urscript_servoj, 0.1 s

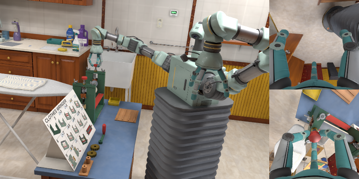R joints 117 75 -103 57 -138 130 55, 404 -676 327, 1 1 -100, 52 86 1, 30, tips 0 -21 145, 20 12 145, -21 13 145. L joints 14 130 13 108 -87 125 -112, 270 407 528, 0 0 -100, 0 -100 0, 142, tips 0 82 147, 71 -41 147, -71 -41 147. Torso joints 425. Base. Camera 860 1124 840, -37 -86 -35, -93 37 9
servoj([2.0344, 1.3085, -1.8059, 0.9974, -2.4019, 2.2745, 0.9656]) # right
rq_move(200) # right
set_thumb([0.000, -0.021, 0.145]) # right
set_index([0.020, 0.012, 0.145]) # right
set_middle([-0.021, 0.013, 0.145]) # right
servoj([0.2427, 2.2776, 0.2214, 1.8807, -1.5158, 2.1891, -1.9571]) # left
rq_move(0) # left
set_thumb([0.000, 0.082, 0.147]) # left
set_index([0.071, -0.041, 0.147]) # left
set_middle([-0.071, -0.041, 0.147]) # left
set_torso([0.425])
set_base([0.000, 0.000, 0.0000])

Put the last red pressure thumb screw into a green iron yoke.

servoj([1.9712, 1.3238, -1.7087, 1.0259, -2.4559, 2.3036, 1.5901]) # right
rq_move(227) # right
set_thumb([-0.001, -0.004, 0.136]) # right
set_index([-0.004, 0.000, 0.132]) # right
set_middle([0.004, -0.002, 0.131]) # right
servoj([0.2418, 2.2779, 0.2219, 1.8802, -1.5156, 2.1889, -1.9570]) # left
